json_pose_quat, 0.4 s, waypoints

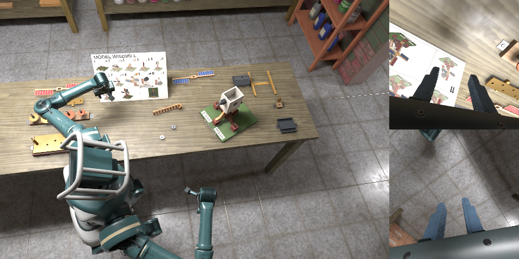R 404 -236 168, -1 0 -100, 65 76 -1, 28. L 207 588 122, -3 26 -97, -100 3 4, 50. Base. Camera 159 -419 1472, 27 38 -88, 88 -46 7
{"right": {"position": [0.404, -0.236, 0.168], "rotation": [0.002, -0.345, -0.939, 0.002], "gripper": 0.028}, "left": {"position": [0.207, 0.588, 0.122], "rotation": [0.080, -0.690, 0.712, 0.104], "gripper": 0.050}, "base": [0.000, 0.000, 0.000]}

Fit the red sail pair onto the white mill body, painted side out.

{"left": {"position": [0.118, 0.698, 0.109], "rotation": [0.086, -0.828, 0.538, 0.130]}}
